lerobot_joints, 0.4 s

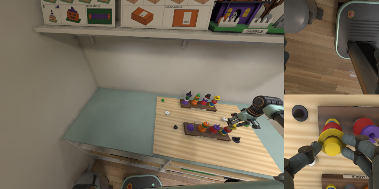R joints 2 68 74 68 -86 -96, 400 -644 967, 0 0 -100, 15 99 0, 30, tips 0 -24 146, 12 23 147, -12 23 146. L joints -52 4 121 2 -70 92, 124 249 761, 0 0 -100, -1 -100 0, 126, tips 0 75 145, 12 -74 147, -12 -74 147. Torso joints 805. Base. Camera 132 -6 1569, 70 -4 -71, -5 -100 0
{"right_j1.pos": 1.5, "right_j2.pos": 68.3, "right_j3.pos": 74.3, "right_j4.pos": 68.4, "right_j5.pos": -85.6, "right_j6.pos": -96.0, "right_grip.pos": 24, "right_thumb_x.pos": 0.0, "right_thumb_y.pos": -23.9, "right_thumb_z.pos": 145.5, "right_index_x.pos": 11.5, "right_index_y.pos": 23.4, "right_index_z.pos": 146.5, "right_middle_x.pos": -11.5, "right_middle_y.pos": 22.6, "right_middle_z.pos": 146.2, "left_j1.pos": -51.6, "left_j2.pos": 3.8, "left_j3.pos": 121.4, "left_j4.pos": 2.4, "left_j5.pos": -69.8, "left_j6.pos": 91.6, "left_grip.pos": 100, "left_thumb_x.pos": 0.0, "left_thumb_y.pos": 75.1, "left_thumb_z.pos": 145.4, "left_index_x.pos": 11.5, "left_index_y.pos": -74.1, "left_index_z.pos": 146.5, "left_middle_x.pos": -11.5, "left_middle_y.pos": -74.1, "left_middle_z.pos": 146.5, "t1.pos": 804.9, "forward.pos": 0.0, "left.pos": 0.0, "turn_left.pos": 0.0}

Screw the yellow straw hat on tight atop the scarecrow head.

{"right_j1.pos": 2.7, "right_j2.pos": 67.5, "right_j3.pos": 73.6, "right_j4.pos": 67.7, "right_j5.pos": -86.3, "right_j6.pos": -149.1, "right_grip.pos": 24, "right_thumb_x.pos": 0.0, "right_thumb_y.pos": -23.2, "right_thumb_z.pos": 145.4, "right_index_x.pos": 11.5, "right_index_y.pos": 23.0, "right_index_z.pos": 146.5, "right_middle_x.pos": -11.5, "right_middle_y.pos": 22.7, "right_middle_z.pos": 146.1, "left_j1.pos": -51.6, "left_j2.pos": 3.8, "left_j3.pos": 121.4, "left_j4.pos": 2.4, "left_j5.pos": -69.8, "left_j6.pos": 91.6, "left_grip.pos": 100, "left_thumb_x.pos": 0.0, "left_thumb_y.pos": 75.2, "left_thumb_z.pos": 145.4, "left_index_x.pos": 11.5, "left_index_y.pos": -74.1, "left_index_z.pos": 146.5, "left_middle_x.pos": -11.5, "left_middle_y.pos": -74.1, "left_middle_z.pos": 146.5, "t1.pos": 804.9, "forward.pos": -0.2, "left.pos": -0.1, "turn_left.pos": 0.0}
